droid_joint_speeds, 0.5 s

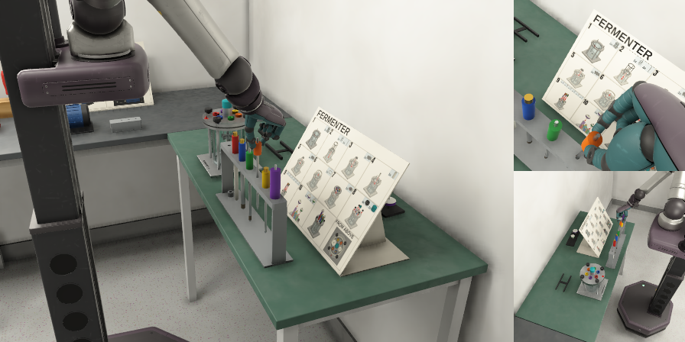R joints 82 63 44 120 8 11 -79, 389 -123 265, -9 25 -96, 94 34 0, 5, tips 15 32 124, 16 60 125, 7 44 64, -10 41 57, -21 40 52. Torso joints 977. Base. Camera 75 -1169 711, 26 86 -43, 96 -28 0

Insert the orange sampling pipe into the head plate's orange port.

[0.15, -0.43, 0.24, 0.08, 0.12, 0.29, 0.18, 1.00, 0.000, 0.000, 0.000, 0.000, 0.000, 0.000, 0.000, 0.002, -0.003, -0.001, 0.005, -0.003, 0.000, 0.000, 0.000, 0.000, 0.000, 0.000, 0.000]
